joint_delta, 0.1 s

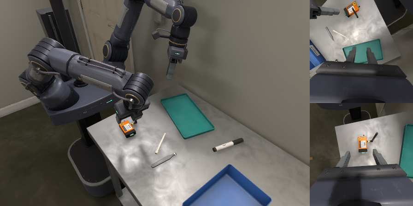R joints -21 60 4 46 -5 107 36, 501 0 130, -49 5 -87, 11 99 0, 70. L joints -4 20 -1 78 -5 83 55, 484 218 217, -2 -26 -97, -78 61 -14, 32. Torso joints 480. Camera 984 -245 643, -60 47 -65, 62 78 -2

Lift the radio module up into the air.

R511525498514500462494500 L498509490504534472583500
